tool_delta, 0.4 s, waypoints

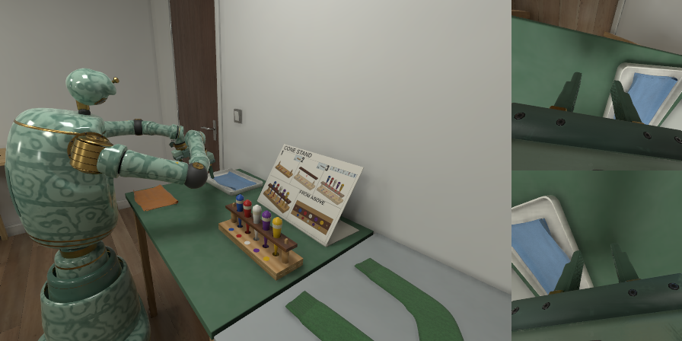R -230 431 1137, 19 97 18, -76 26 -60, 42. L -363 431 1300, 20 97 17, 77 -26 59, 44. Base. Camera 520, 1 32 95, 100 -2 0

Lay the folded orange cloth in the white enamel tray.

R487595477478501502505 L513409478522499502505 B500500500
